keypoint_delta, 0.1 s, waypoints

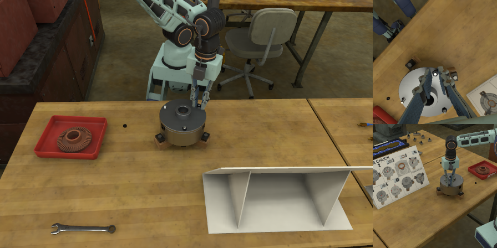R 78 581 654, 0 100 -1, 92 0 -39, 18. Base. Camera 1583, 4 73 69, 100 -6 0

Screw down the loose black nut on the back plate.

R501500499507501496489501509
